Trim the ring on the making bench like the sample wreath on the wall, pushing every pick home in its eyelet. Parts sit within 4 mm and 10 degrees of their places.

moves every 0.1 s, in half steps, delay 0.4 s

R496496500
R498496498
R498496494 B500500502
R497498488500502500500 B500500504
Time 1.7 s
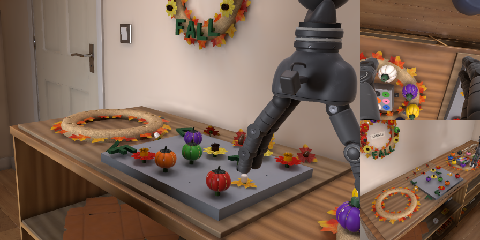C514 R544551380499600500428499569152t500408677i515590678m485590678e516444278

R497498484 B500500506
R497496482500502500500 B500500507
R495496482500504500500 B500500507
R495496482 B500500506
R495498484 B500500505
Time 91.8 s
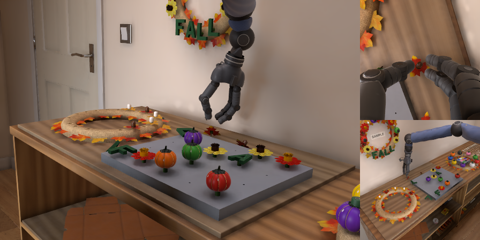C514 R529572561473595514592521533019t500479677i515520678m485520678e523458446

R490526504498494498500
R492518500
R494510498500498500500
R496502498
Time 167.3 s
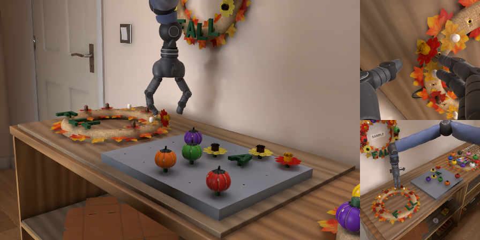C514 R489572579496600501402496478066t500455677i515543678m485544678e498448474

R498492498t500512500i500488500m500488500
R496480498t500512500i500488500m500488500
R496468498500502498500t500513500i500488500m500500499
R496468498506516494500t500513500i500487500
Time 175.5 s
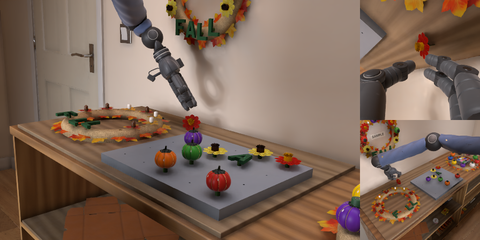C514 R508569583550583476501527596016t500480676i515519678m485519678e455457501

R497496472517464513500
R497500472519462513500
R499504470523456511500e607472401
R498510466524450509500i500501500m500501500e607478389
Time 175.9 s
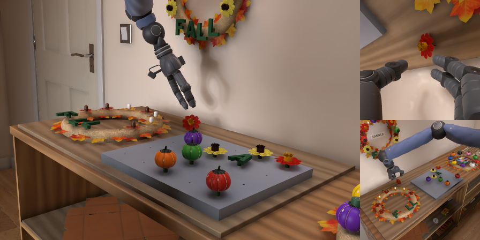C514 R508567579547588491483519597052t500462677i515536678m485536678e478443489

R498512466528448507500
R499518470532444502500
R499528474536442498500
R499534480538444492500e592564371
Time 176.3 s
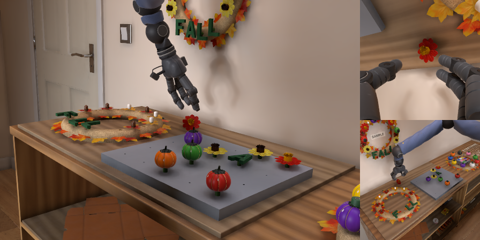C514 R508567574539591515455504589067t500454677i515544678m485544678e500434470

R502536494539448488500e578590384
R504532506535456488500e556592413
R505524512529468489500e537584436
R502512510522480491500
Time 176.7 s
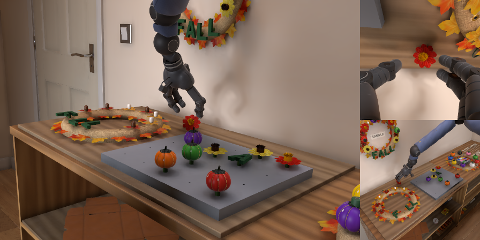C514 R507571569525584548424486563068t500454677i515545678m485545678e521434444

Re513544477
hold
R498500498
hold
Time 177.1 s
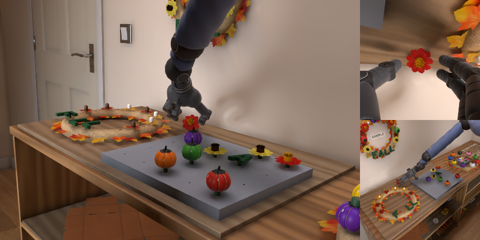C514 R508577571513568572407482533068t500454677i515545678m485545678e533450427

hold
hold
R498496500
hold
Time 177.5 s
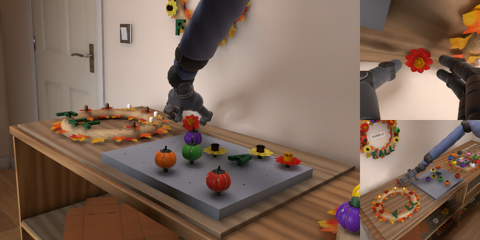C514 R508578571511564576406482529068t500454677i515545678m485545678e535455423

hold
R496496500
hold
R498498502
R503504512500498498500e500524506
R505510524498498496500e498542506
R505516526498498496500e498554504
